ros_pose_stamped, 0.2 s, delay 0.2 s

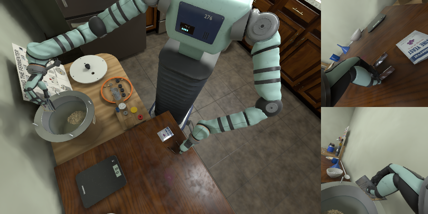R 625 -434 303, 38 52 -76, 87 6 48, 4, tips 14 28 104, 17 45 105, 4 45 105. L 467 190 17, 0 0 -100, -96 28 1, 0, tips 12 -33 105, 19 -44 106, 3 -46 105. Base. Camera 686 90 868, -42 -13 -90, -44 90 7
right_pose: {position: {x: 0.6247, y: -0.4342, z: 0.3029}, orientation: {x: -0.591, y: -0.729, z: -0.344, w: 0.017}}
right_gripper: {position: 0.0038}
right_thumb: {thumb_x: 0.0137, thumb_y: 0.0283, thumb_z: 0.1041}
right_index: {index_x: 0.0173, index_y: 0.0448, index_z: 0.1051}
right_middle: {middle_x: 0.0042, middle_y: 0.0445, middle_z: 0.1054}
left_pose: {position: {x: 0.4669, y: 0.1905, z: 0.0165}, orientation: {x: 0.600, y: -0.800, z: -0.002, w: 0.001}}
left_gripper: {position: 0.0000}
left_thumb: {thumb_x: 0.0119, thumb_y: -0.0331, thumb_z: 0.1052}
left_index: {index_x: 0.0187, index_y: -0.0440, index_z: 0.1061}
left_middle: {middle_x: 0.0034, middle_y: -0.0463, middle_z: 0.1052}
base: {forward: 0.0000, left: 0.0000, turn_left: 0.000}

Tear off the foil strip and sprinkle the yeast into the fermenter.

right_pose: {position: {x: 0.6247, y: -0.4341, z: 0.3030}, orientation: {x: -0.591, y: -0.729, z: -0.344, w: 0.018}}
right_gripper: {position: 0.0000}
right_thumb: {thumb_x: 0.0151, thumb_y: 0.0412, thumb_z: 0.1001}
right_index: {index_x: 0.0168, index_y: 0.0354, index_z: 0.1012}
right_middle: {middle_x: 0.0042, middle_y: 0.0389, middle_z: 0.1023}
left_pose: {position: {x: 0.4670, y: 0.1905, z: 0.0167}, orientation: {x: 0.600, y: -0.800, z: -0.002, w: 0.001}}
left_gripper: {position: 0.0030}
left_thumb: {thumb_x: 0.0120, thumb_y: -0.0304, thumb_z: 0.1054}
left_index: {index_x: 0.0188, index_y: -0.0465, index_z: 0.1062}
left_middle: {middle_x: 0.0033, middle_y: -0.0496, middle_z: 0.1054}
base: {forward: -0.0002, left: 0.0000, turn_left: 0.000}
